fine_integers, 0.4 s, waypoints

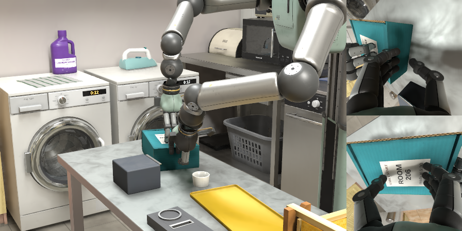R 520 -16 101, 4 -9 -100, -15 98 -9, 80, tips 0 -49 145, 23 48 146, 0 48 147, -23 54 146. L 499 116 62, 10 -64 -76, -12 76 -64, 20, tips 0 20 145, 23 -18 147, 0 -18 146, -23 -18 147. Base. Camera 645 1621 584, -8 -97 -25, -100 9 -1
52049,-1579,10120,-2376,30988,-1443,7976,0,-4941,14456,2303,4836,14648,0,4805,14657,-2303,5355,14600,49851,11612,6171,-2222,28908,-10557,1982,0,1973,14465,2303,-1773,14652,0,-1778,14624,-2303,-1778,14680,0,0,0

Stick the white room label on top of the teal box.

51456,-2731,13759,-2123,31134,-637,8101,0,-4900,14431,2303,4873,14647,0,4858,14666,-2303,4944,14669,48449,15061,10757,-2839,28862,-10171,4179,0,3227,14469,2303,-3124,14656,0,-3054,14628,-2303,-3059,14685,3,-2,2
